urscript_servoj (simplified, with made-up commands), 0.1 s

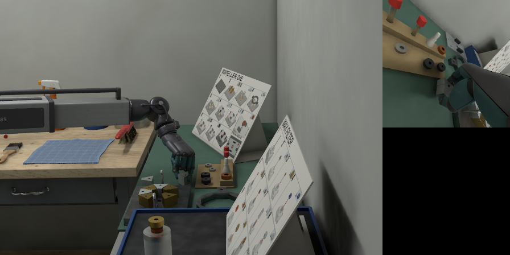R joints 11 84 213 -38 -76 63, 739 -248 933, -19 -7 -98, 33 -95 0, 8, tips 15 33 122, 15 79 123, 6 33 80, -9 30 73, -17 31 63. Torso joints 700. Base. Camera -108 -1662 1573, 51 81 -28, 84 -54 -4
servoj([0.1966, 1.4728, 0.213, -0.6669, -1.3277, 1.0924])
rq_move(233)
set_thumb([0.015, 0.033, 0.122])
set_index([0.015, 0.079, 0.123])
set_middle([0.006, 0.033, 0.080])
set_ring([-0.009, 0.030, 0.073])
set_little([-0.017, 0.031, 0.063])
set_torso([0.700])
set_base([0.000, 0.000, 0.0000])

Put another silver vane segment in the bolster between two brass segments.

servoj([0.2103, 1.5156, 0.209, -0.6658, -1.3902, 1.1036])
rq_move(255)
set_thumb([0.018, 0.053, 0.114])
set_index([0.016, 0.063, 0.122])
set_middle([0.007, 0.032, 0.076])
set_ring([-0.009, 0.029, 0.069])
set_little([-0.016, 0.030, 0.059])
set_base([0.000, 0.000, -0.0001])
